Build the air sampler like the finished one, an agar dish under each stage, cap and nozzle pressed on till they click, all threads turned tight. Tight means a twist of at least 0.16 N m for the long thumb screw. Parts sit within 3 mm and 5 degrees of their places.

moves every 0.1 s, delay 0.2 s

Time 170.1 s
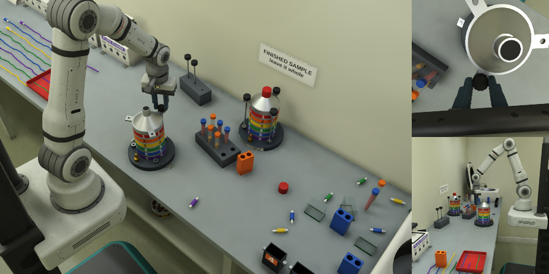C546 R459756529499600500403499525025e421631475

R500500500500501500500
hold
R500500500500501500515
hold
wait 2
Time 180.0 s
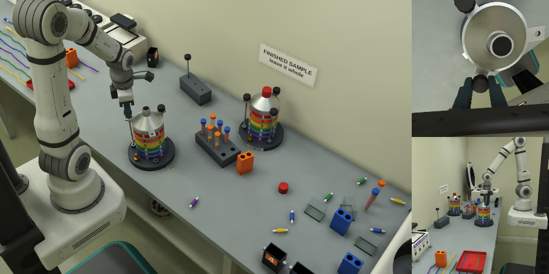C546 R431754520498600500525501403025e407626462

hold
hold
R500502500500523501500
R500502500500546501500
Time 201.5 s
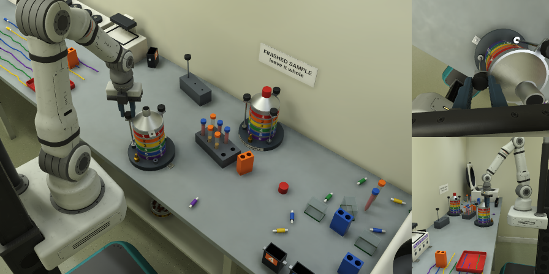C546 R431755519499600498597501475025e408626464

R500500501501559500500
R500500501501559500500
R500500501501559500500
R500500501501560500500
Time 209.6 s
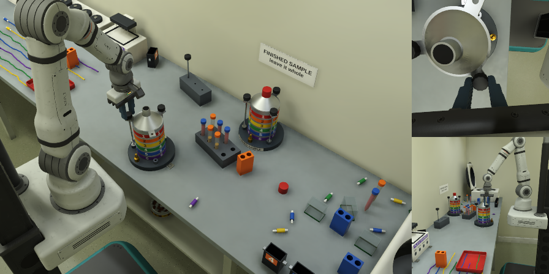C546 R431756520499600502422501437025e407626462

R500500500500559500500
R501500500500547500500
R500500500500526500500
hold
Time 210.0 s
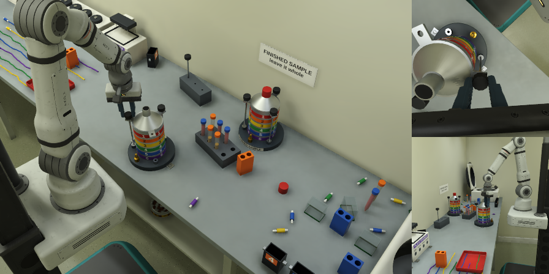C546 R431756520501600502400501509025e407626462

hold
hold
R500500500500501500510
hold
hold
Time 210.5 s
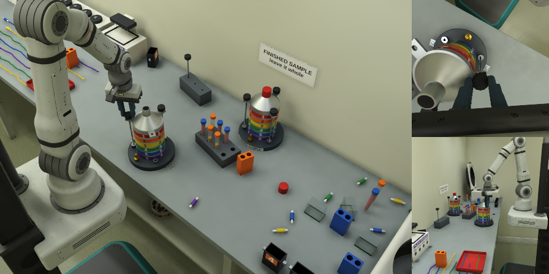C546 R431756520502600502401501516025e407626462

hold
R500500500500487500500
R500499500500464500500
R500499500500446500500
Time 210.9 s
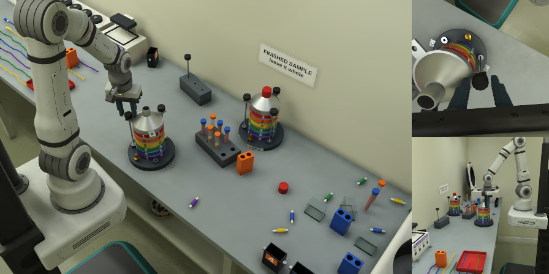C546 R431756520501600502401501511035e407626462

R500499500500439500500
R500499500500438500500
R500499500500438500500
R499500500500438500500
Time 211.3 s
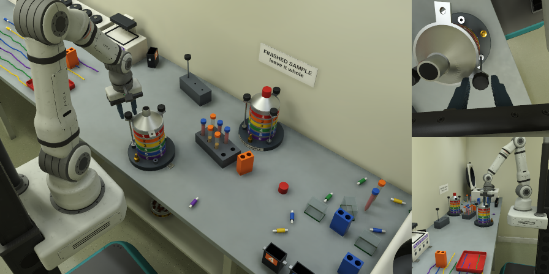C546 R431755520500600502423501436035e407626462

R499500500500438500500
R500500500500451500465
R500500499500474500500
R500500499
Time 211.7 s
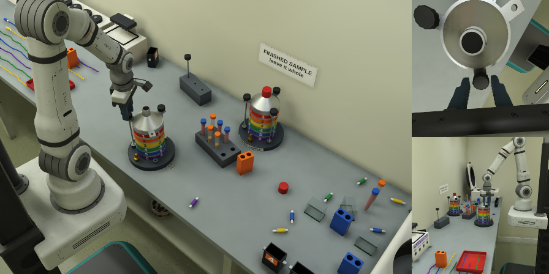C546 R431755520498600501494501400035e408626463

hold
hold
hold
R500500501500513500500
R500500501500536500500
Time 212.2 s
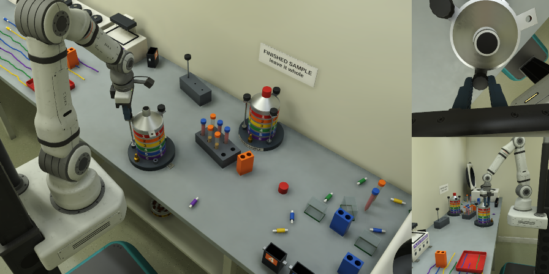C546 R431755520498600501500501400025e408626463

R500500501500555500500
R500500501501562500500
R500501501501551500500
R500501501500528500500
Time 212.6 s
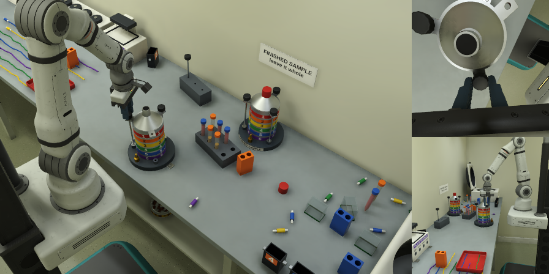C546 R431755520499600501451500413025e407626462

R500501500500509500500
hold
hold
R500501500500500500515
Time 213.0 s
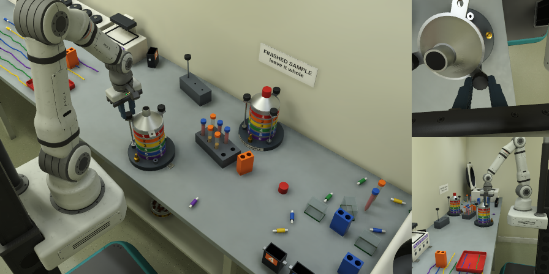C546 R431755520499600502424501435025e407626462

hold
hold
R500500500
hold
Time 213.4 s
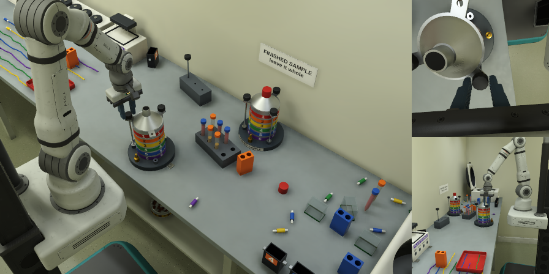C546 R431756520499600502424501435038e407626462

hold
R500496500
R500489500
R501482502500498500500
R503479505500494500500
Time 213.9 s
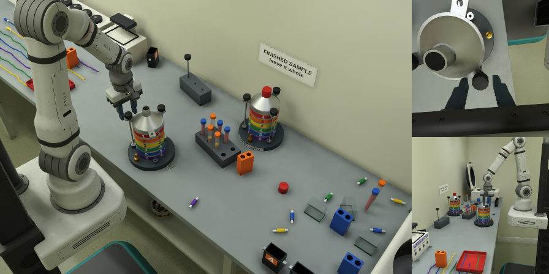C546 R431755520499600502424501435040e407626461

R507480513500486500500
R512482523500476500500
R516486530500468500504
R518489534500464500500
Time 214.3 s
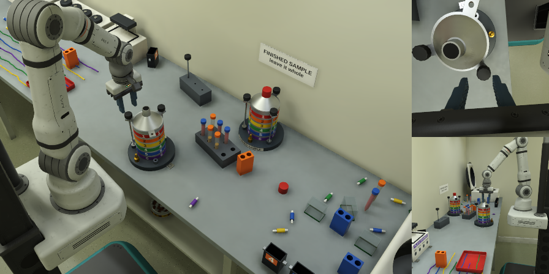C546 R433746523499600502433501425040e406626459

R519491536500462499500
R519493537500461499500
R519495537500461499500
R519496536500461500500
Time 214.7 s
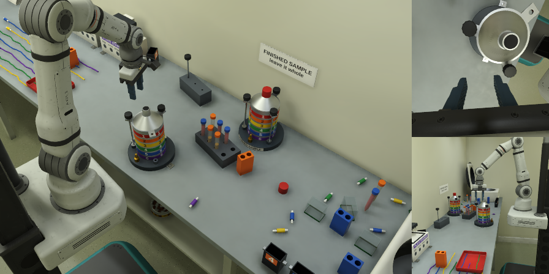C546 R440742537499600501479501402044e411628470

R520497536500461500500
R520497536500461499500
R519498537501461499500
R518499537501460500500
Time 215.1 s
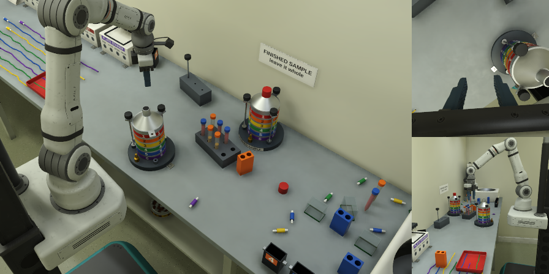C546 R448741552498600500533500406044e417633482

R519500536500460500500
R520500536500461499500
R519500537501461499500
R519501537501461499500
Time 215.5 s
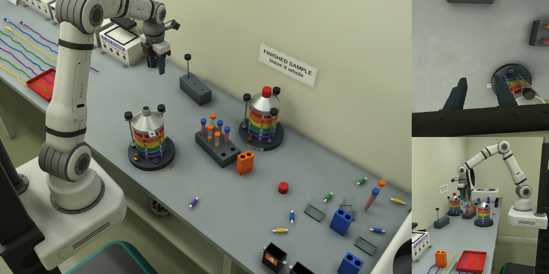C546 R456740567498600499578500438044e423640494

R519502536501461500500
R519503536501461500500
R519503536501461499500
R519504537501461499500
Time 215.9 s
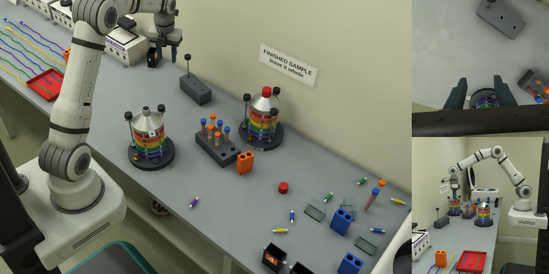C546 R464741583499600499599501488044e428649506

R519506537501461499500
R520508536501461500500
R519510535500462500500
R517512533500465500500
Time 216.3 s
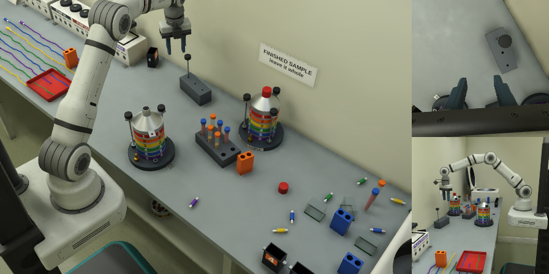C546 R472743598500600500591500542044e434663518

R513514527501471499500
R509514518501480499500
R505511509501489500500
hold
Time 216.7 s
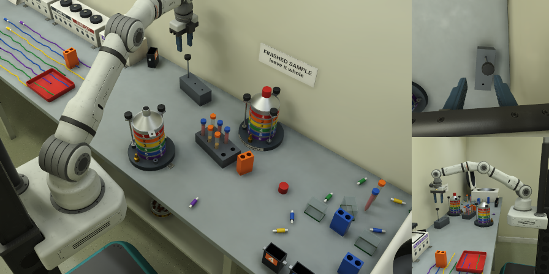C546 R478748610500600499563501578044e439680527

hold
hold
hold
hold
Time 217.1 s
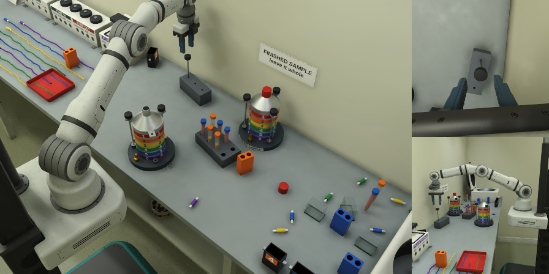C546 R479750611500600500558500581044e439682528

R502508500
R503516499
R502521499
R501520500
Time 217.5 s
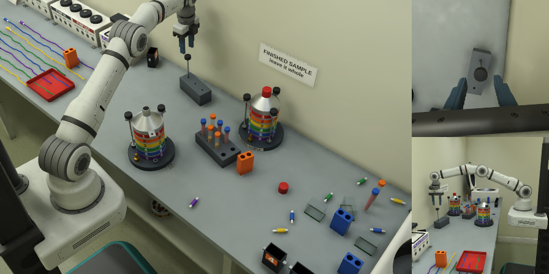C546 R479754611500600500558500581044e440683528

R500517500
R500514500500500499460
R500508500500500499460
R499502500500500500460
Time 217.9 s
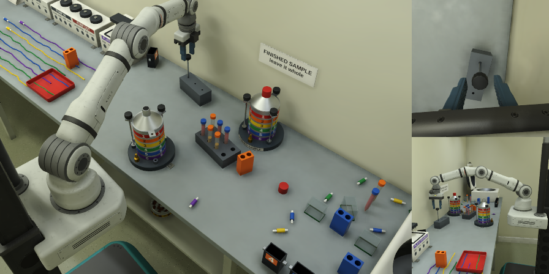C546 R480761611500600500558500581044e440684529

R500499500500500500460
R500499499500500500467
R500500499
R500499500
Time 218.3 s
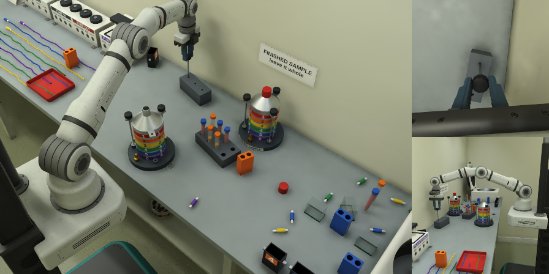C546 R480762611500600500558500581025e440684529

R500492500
R500482500
R499468500
R499459499
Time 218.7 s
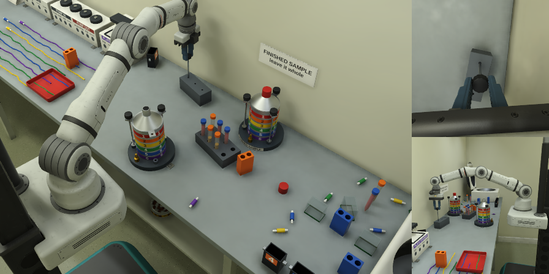C546 R480758611500600500558500581025e440683529

R499459496
R498464490500501500500
R495468476500502500500
R491466461500504500500
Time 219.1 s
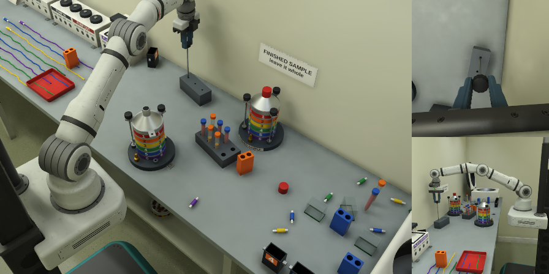C546 R479743610500600500559500581025e439678526

R487465447500505500500
R485467441500505500500
R485471439499505501500
R485473438499506501500
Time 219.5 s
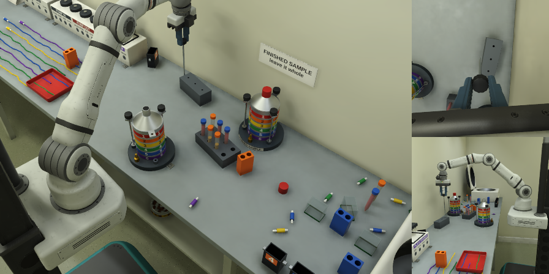C546 R475730591501600501564499577025e433653509

R486475437499506500500
R485476437499506500500
R485477436499505500500
R485479436500505500500
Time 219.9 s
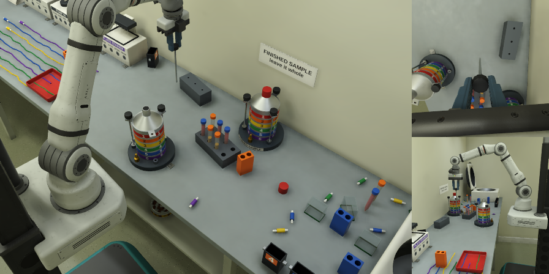C546 R469719565500600500570500572025e424636487

R485480435500506500500
R484481435499506501500
R484484435499506501500
R485486435499506500500
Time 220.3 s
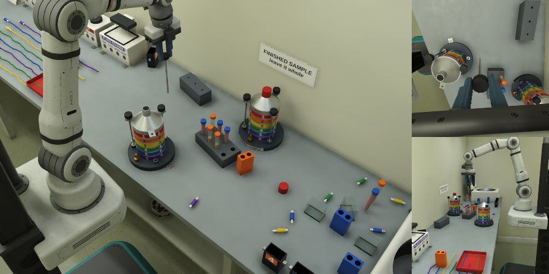C546 R463711539500600501575499566025e412627464

R485490434499506500500
R485495435499506500500
R488504445499505500500
R491512458499504500500
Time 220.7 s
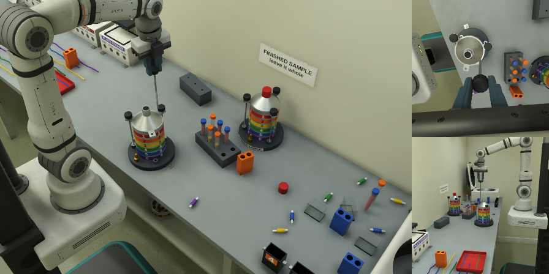C546 R456707512500600501581500559025e398625443

R496518477
R499519491
R500512498
R500505500
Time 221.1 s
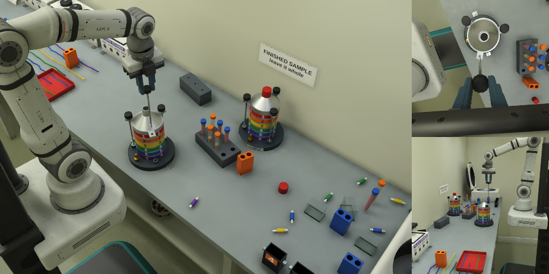C546 R454714500500600500583500556025e392625437

hold
hold
hold
R500499500
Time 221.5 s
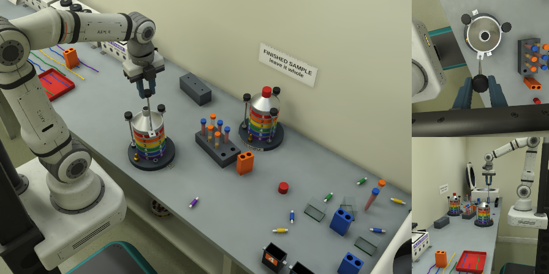C546 R454715500500600500583500556025e392625437

R499502501
R499506504
R498510505
R499512504
R500512501
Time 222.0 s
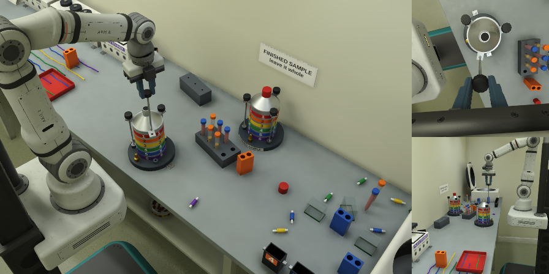C546 R453716501500600500583500556025e393625438

R500511500
R500511500
R500518500
R501529499
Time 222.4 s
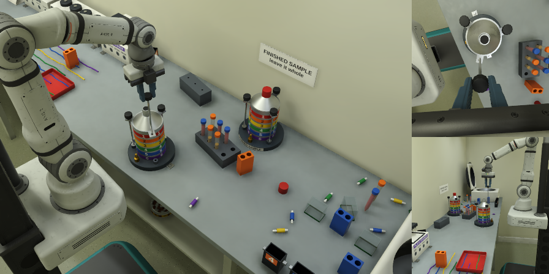C546 R453720502500600500583500556025e394625439

R501540498501500501500
R500547497
R500549497501500500500
R501549497
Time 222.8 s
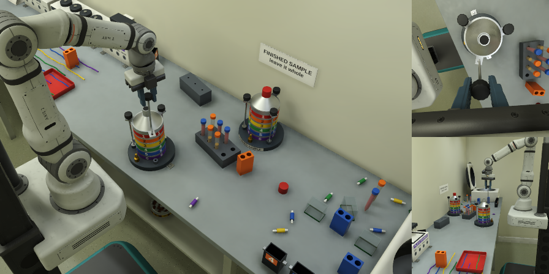C546 R453728501500600501583499556027e397625443

R501549498
R501500501
hold
hold
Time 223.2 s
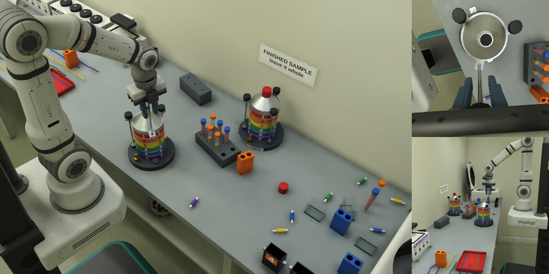C546 R454737501500600502583498556025e399625445

hold
hold
R500499500
R500493500
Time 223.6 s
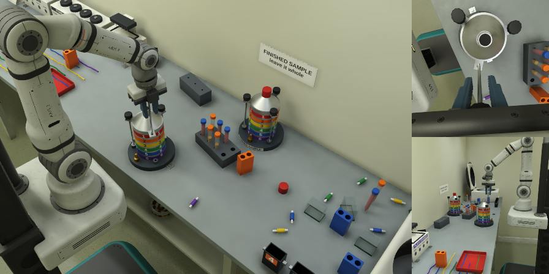C546 R454737501500600502583499556025e400625445

R500485501
R502478504
R504478509500499500500
R511483524
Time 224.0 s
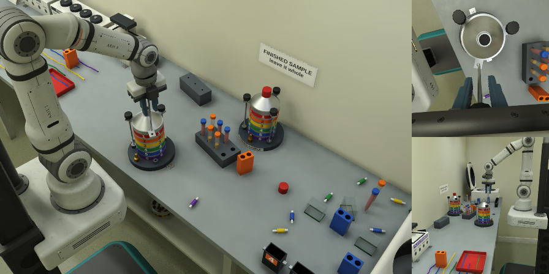C546 R454731502500600502583499556025e398625443

R518491539500498500500
R524498552499497500500
R527504558499497499500
R527508560500497499500
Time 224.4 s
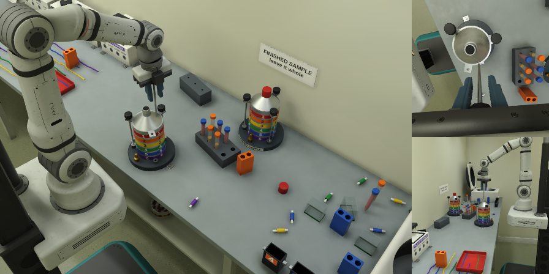C546 R460727516500600501581499559025e406625452

R527510560501497499500
R527512559501496499500
R527514559500496499500
R527516559500497499500
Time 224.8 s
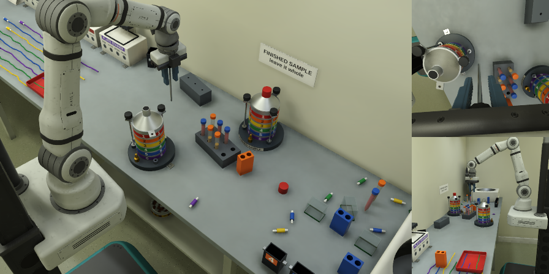C546 R471731540501600500578499562025e421630473

R527517559500497499500
R527519558500497499500
R527521557500497499500
R526523557500497499500
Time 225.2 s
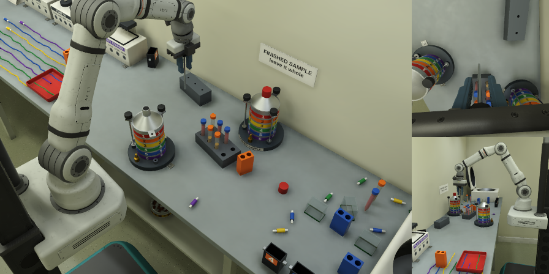C546 R482738564502600499575499566025e433642493

R525525555501497499500
R521528547501497499500
R517529536
R510526521
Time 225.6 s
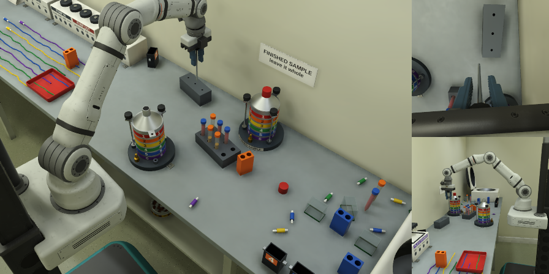C546 R492748586503600499572499569025e442661511

R505520509
R501511501
hold
hold
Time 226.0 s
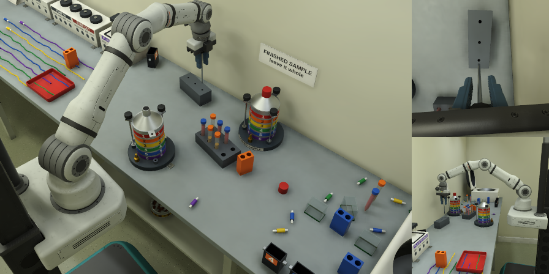C546 R495757591503600499572498569025e445669517

hold
R500505500
R500510500
R500514499
R501513499
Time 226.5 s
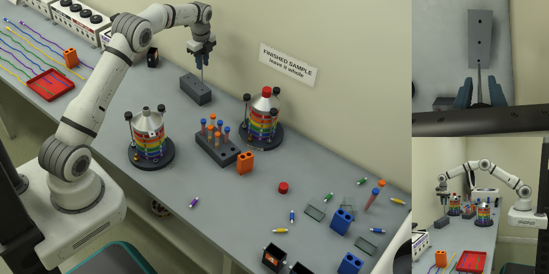C546 R495757591503600499572498569025e445669517

R500512499
R500510500
R500508500
R500507500
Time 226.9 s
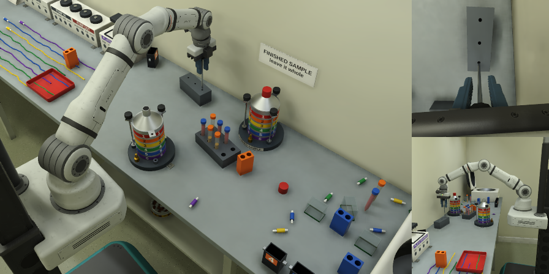C546 R495764591503600499572498569025e446672518

hold
R500502500
hold
hold
